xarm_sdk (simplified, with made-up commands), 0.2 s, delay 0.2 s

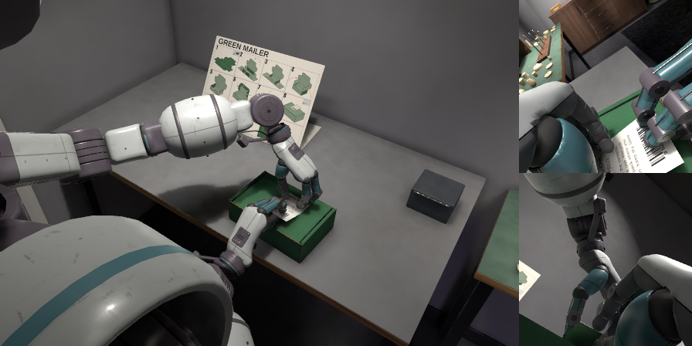R 611 31 106, 93 -9 -34, 34 -4 94, 6, tips 21 44 153, 33 70 155, 9 71 154. L 695 27 98, 0 1 -100, -3 100 1, 26, tips 21 -34 153, 30 -80 154, 6 -81 154. Base. Camera -34 -365 900, 62 43 -66, 58 -81 2
right.set_servo_cartesian([611.4, 31.5, 106.0, 110.1, -0.4, 84.2])
right.set_gripper_position(43)
right.move_thumb(20.7, 44.4, 153.0)
right.move_index(33.5, 70.4, 154.6)
right.move_middle(8.8, 71.4, 153.6)
left.set_servo_cartesian([694.6, 27.0, 97.8, 179.5, -0.2, -178.1])
left.set_gripper_position(187)
left.move_thumb(21.5, -34.2, 153.3)
left.move_index(29.7, -80.0, 154.4)
left.move_middle(5.6, -81.5, 154.1)
base.move(0.0, 0.0, 0.0)

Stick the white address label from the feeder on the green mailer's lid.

right.set_servo_cartesian([598.6, 33.0, 107.9, 110.1, -0.4, 84.2])
right.set_gripper_position(186)
right.move_thumb(21.9, 32.1, 152.9)
right.move_index(33.5, 78.3, 154.7)
right.move_middle(8.8, 78.2, 153.8)
left.set_servo_cartesian([694.8, 27.7, 88.9, 179.3, 0.0, -178.1])
left.set_gripper_position(189)
left.move_thumb(21.5, -35.6, 153.3)
left.move_index(29.7, -83.4, 155.4)
